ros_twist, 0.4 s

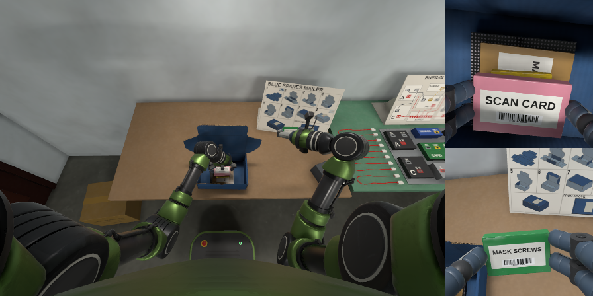R 495 -265 1201, 71 0 -71, 0 -100 0, 55, tips 0 -38 145, 12 35 147, -12 34 146. L 472 0 898, 5 2 -100, 0 -100 -2, 80, tips 0 50 145, 12 -47 147, -12 -47 147. Base. Head 0 60. Camera 100 -1 1770, 50 0 -87, 0 -100 0

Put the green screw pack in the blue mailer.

right_twist: {linear: {x: 0.000, y: 0.000, z: 0.000}, angular: {x: 0.00, y: 0.00, z: 0.00}}
right_gripper: {position: 0.040}
right_thumb: {thumb_x: 0.000, thumb_y: 0.000, thumb_z: 0.000}
right_index: {index_x: 0.000, index_y: 0.000, index_z: 0.000}
right_middle: {middle_x: 0.000, middle_y: 0.000, middle_z: 0.000}
left_twist: {linear: {x: -0.001, y: 0.001, z: -0.047}, angular: {x: 0.00, y: 0.01, z: 0.00}}
left_gripper: {position: 0.066}
left_thumb: {thumb_x: 0.000, thumb_y: 0.033, thumb_z: 0.000}
left_index: {index_x: 0.000, index_y: -0.027, index_z: 0.001}
left_middle: {middle_x: 0.000, middle_y: -0.025, middle_z: 0.000}
cmd_vel: {linear: {x: 0.000, y: 0.000}, angular: {z: 0.000}}
head: {pan: 0.00, tilt: 0.00}
